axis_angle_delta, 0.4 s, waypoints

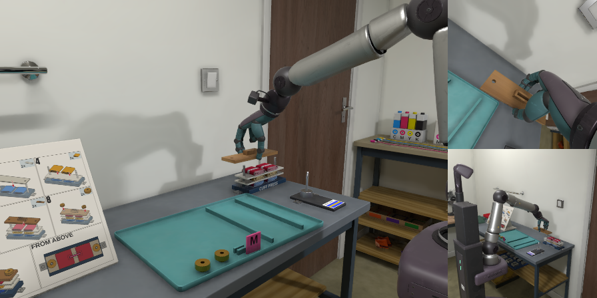R 607 40 130, 0 0 -100, 100 -2 0, 48, tips 15 15 124, 24 78 125, 6 78 125, -10 43 57, -22 41 51. Base. Camera -50 785 355, 70 -68 -21, -70 -72 0

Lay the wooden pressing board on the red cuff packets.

position: 3.9 -8.8 -0.9; rotation: 0.27 -0.19 -0.94 1.0; gripper: 3.3; thumb: 0.2 2.3 -0.5; index: -0.1 -1.2 -0.2; middle: 0.0 -1.3 -0.3; ring: 0.0 0.0 -0.1; little: 0.0 0.0 0.0
